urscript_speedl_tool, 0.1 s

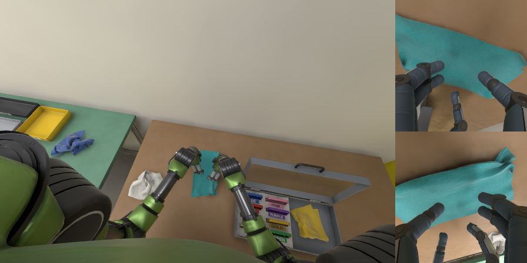R 83 868 281, -31 95 -5, -30 -14 -94, 50, tips 0 -34 145, 12 33 147, -12 33 147. L 13 866 317, 31 94 -10, -5 12 99, 50, tips 0 34 145, 12 -33 147, -12 -33 147. Base. Camera 1775, 0 85 53, 100 0 0

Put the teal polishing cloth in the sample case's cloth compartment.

speedl(in_tool([0.040, -0.051, 0.027, 0.10, 0.19, -0.49]), a=5) # right
rq_move(153) # right
set_thumb([0.000, 0.000, 0.000]) # right
set_index([0.000, 0.000, 0.000]) # right
set_middle([0.000, 0.000, 0.000]) # right
speedl(in_tool([-0.009, -0.006, 0.059, 0.01, 0.24, 0.51]), a=5) # left
rq_move(154) # left
set_thumb([0.000, 0.000, 0.000]) # left
set_index([0.000, 0.000, 0.000]) # left
set_middle([0.000, 0.000, 0.000]) # left
set_base([0.000, 0.000, 0.00])
